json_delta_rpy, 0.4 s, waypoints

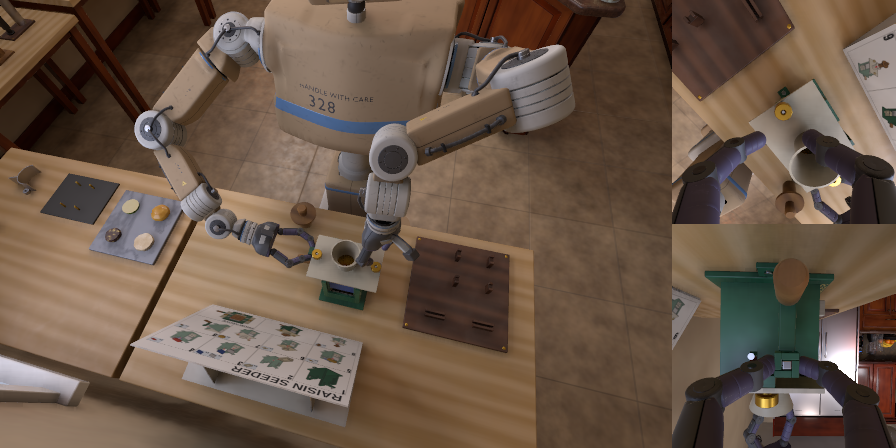R 380 -47 90, -1 95 -30, -100 0 2, 14, tips 0 -13 144, 0 17 145. L 398 129 216, -1 0 -100, 84 -54 0, 32, tips 0 25 146, 0 -24 147. Base. Camera 706 144 913, -45 -15 -88, -25 97 -4

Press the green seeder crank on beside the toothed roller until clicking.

{"right": {"position": {"x": -1.2, "y": -4.2, "z": 0.8}, "rotation": {"roll": 0.3, "pitch": -0.1, "yaw": 0.2}, "grip": 0.00, "thumb": {"thumb_x": 0.0, "thumb_y": 32.1, "thumb_z": -20.3}, "index": {"index_x": 0.0, "index_y": -48.7, "index_z": -34.5}}, "left": {"position": {"x": 0.4, "y": 2.2, "z": -0.3}, "thumb": {"thumb_x": 0.0, "thumb_y": -0.7, "thumb_z": 0.1}, "index": {"index_x": 0.0, "index_y": -0.4, "index_z": 0.1}}, "base": {"forward": 0.0, "left": 0.5, "turn_left": 0.1}}
